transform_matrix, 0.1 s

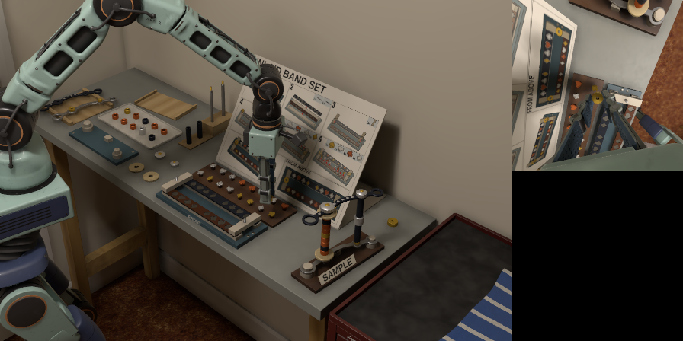R 509 -258 87, 1 -1 -100, -74 -67 0, 24. Base. Camera -276 -1412 1093, 45 69 -56, 84 -55 0
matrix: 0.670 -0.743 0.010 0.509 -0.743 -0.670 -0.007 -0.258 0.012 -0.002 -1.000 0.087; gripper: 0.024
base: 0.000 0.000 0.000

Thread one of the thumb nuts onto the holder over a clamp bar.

matrix: 0.799 -0.601 0.003 0.482 -0.601 -0.799 -0.001 -0.210 0.003 -0.001 -1.000 0.086; gripper: 0.018
